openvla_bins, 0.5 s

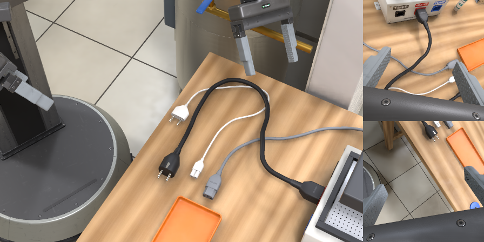R -261 -54 1038, 59 45 67, 55 39 -74, 110. L 172 -112 1140, 24 95 17, -88 29 -38, 89. Camera 1900, 0 -56 -83

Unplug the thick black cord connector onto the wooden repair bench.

128 128 128 128 128 128 255 138 206 118 145 98 68 167
